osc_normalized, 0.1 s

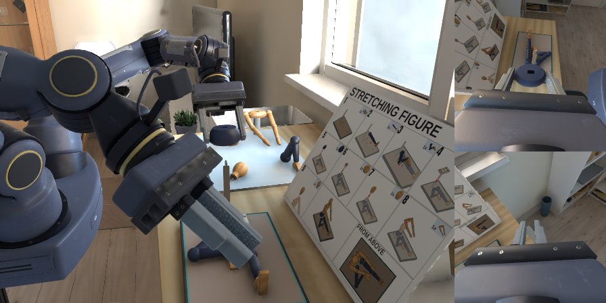R 393 -568 229, 65 -45 -61, -58 -82 -1, 17. L 461 -120 181, -1 -77 -63, -100 2 -1, 65. Base. Camera 317 -891 462, 18 91 -38, 98 -20 -2

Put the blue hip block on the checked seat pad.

[0.000, 0.000, 0.000, 0.000, 0.000, 0.000, 0.69, -0.011, -0.036, 0.008, 0.008, 0.000, -0.013, -0.02, 0.000, 0.000, 0.000]
